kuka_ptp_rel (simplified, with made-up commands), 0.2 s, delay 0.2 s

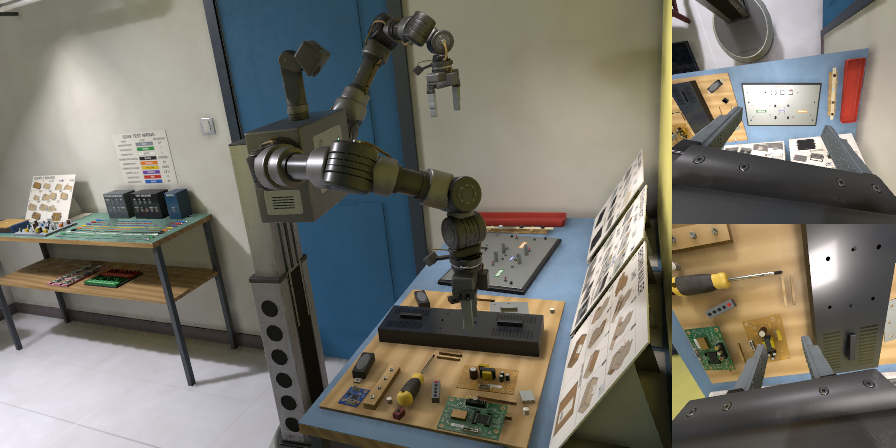R joints 99 38 -123 80 -64 12 133, 581 -385 132, 0 0 -100, 2 100 0, 48. L joints 157 31 -130 109 -76 51 128, 429 290 510, 0 0 -100, 44 90 0, 110. Torso joints 812. Base. Camera 789 -1495 738, -39 87 -30, 92 36 -15

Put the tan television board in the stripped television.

R: PTP_REL {A1 -1.72, A2 -1.23, A3 -0.87, A4 -6.21, A5 1.00, A6 2.00, A7 -3.58}
L: PTP_REL {A1 -0.12, A2 -0.06, A3 -0.11, A4 -0.20, A5 0.00, A6 -0.02, A7 -0.18}
SET_base({forward 0.0, left 0.0, turn_left -0.05})
